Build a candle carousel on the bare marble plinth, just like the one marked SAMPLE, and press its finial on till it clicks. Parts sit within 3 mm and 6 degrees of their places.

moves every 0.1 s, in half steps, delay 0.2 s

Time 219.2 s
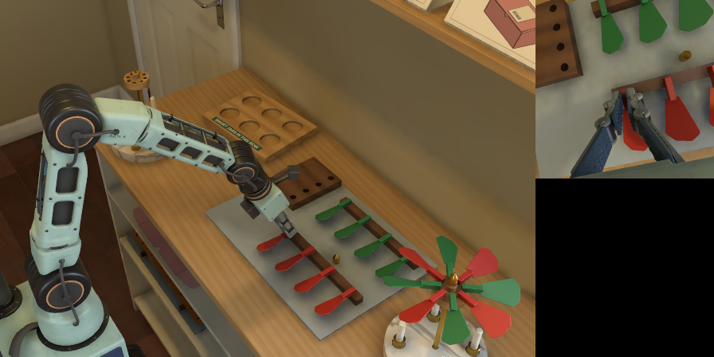C542 R505777519535591524557500418009e414665474

R494452506500496500500
R487446515500494500500
R472438535499490501500
R458432552499486501500
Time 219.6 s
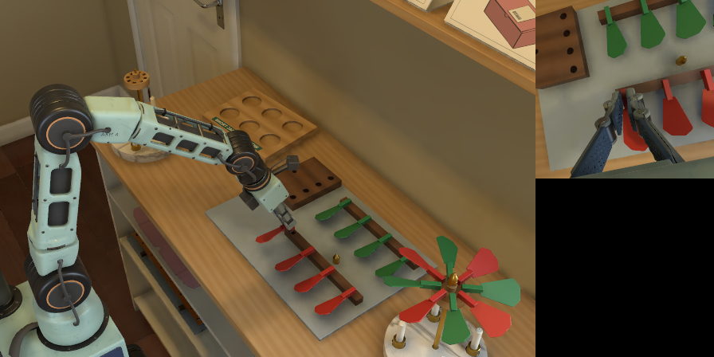C542 R504768521534591525559500419009e409663471

R448438561499484501500
R444444568501482501500
R441452571501482501500
R436456572500480503500
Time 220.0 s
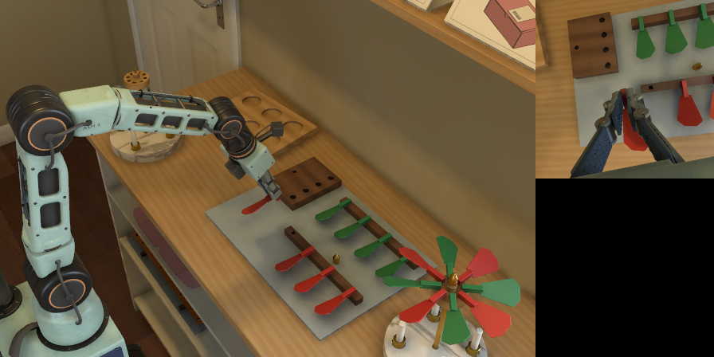C542 R493754534531591528568500427009e401662469

R434460572500478503500
R434464572499478501500
R433464575500478500500
R432466576500476503500
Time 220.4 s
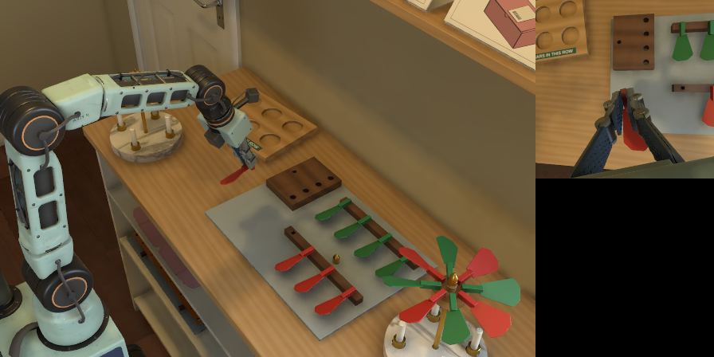C542 R476744551525591532580500440009e398662468

R432466574500476503500
R431466575501476501500
R431466575501476501500
R431466575500476503500
